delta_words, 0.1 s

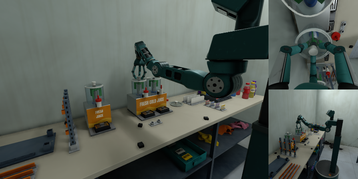R 34 151 1014, -7 100 -3, -11 -4 -99, 39, tips 0 -27 153, 24 14 153, -24 14 153. Base. Camera 452, -1 24 97, 100 4 0

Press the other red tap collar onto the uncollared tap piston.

R up 7t500500500i500500500m501500500 B500500500
